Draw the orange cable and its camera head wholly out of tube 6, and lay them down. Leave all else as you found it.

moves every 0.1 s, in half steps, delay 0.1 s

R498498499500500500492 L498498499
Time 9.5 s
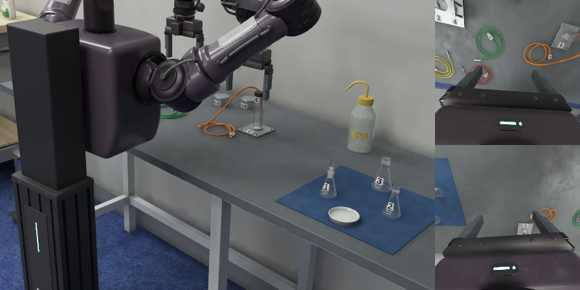C524 R523632626500600500419500559110e540559554 L476629696500600500580500440110e403557680

R498498503500492500500
R498498511500480500484e486480512 L497500498
R500500523500466500500e468462518
R500498535501452498492e466462529
R500496542500440500500e475474538
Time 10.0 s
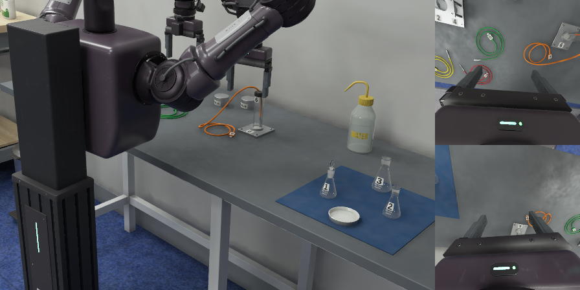C524 R524632631500600500407500537086e535553557 L476629696500600500580500440110e403557680

R503496546500434500492e480482544
R504498547500432500500e479486546
R503498546500430500492e477486547
R503498546501430498500e477488547
R503498546503430499492
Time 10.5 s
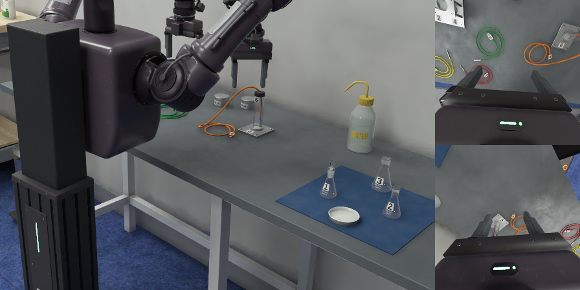C524 R525631645500600499404500472070e528548569 L476629696500600500580500440110e403557680

R503498546502430501500
R503498546500428500492e485504552
R502496548501428498500e487508553
R503498549501430498492e481506551
R503498546500430500500e479508550
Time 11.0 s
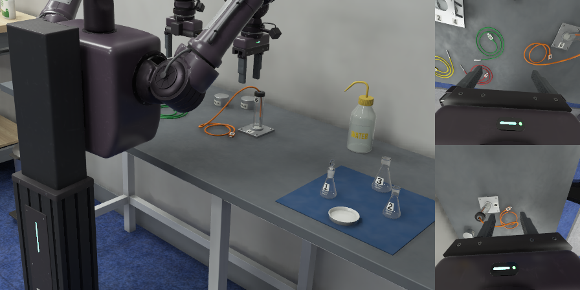C524 R526631657500600500439500421047e524548579 L476629696500600500580500440110e403557680

R503498546500430500500e482512550
R503498546502430501500e479512550
R504498544502430501500e477514549
R503498542501436498500e475514546
R502496536501446498500e479516543
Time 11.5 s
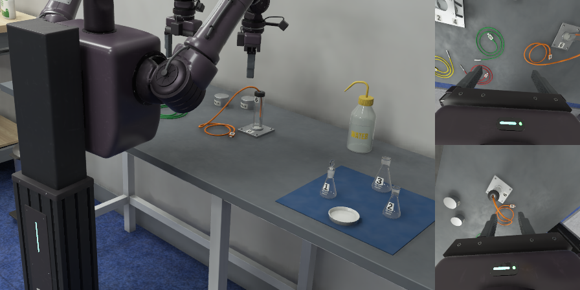C524 R527631672500600500507500400046e517551594 L476629696500600500580500440110e403557680

R502498524500460500500e487516534
R501498514502474501500
R501498505503486499500
R500498500501496498500
hold
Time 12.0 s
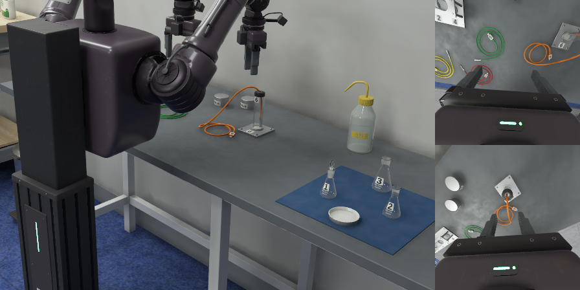C524 R528630676500600500529500404046e515552598 L476629696500600500580500440110e403557680

hold
hold
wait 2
R499498495
hold
hold
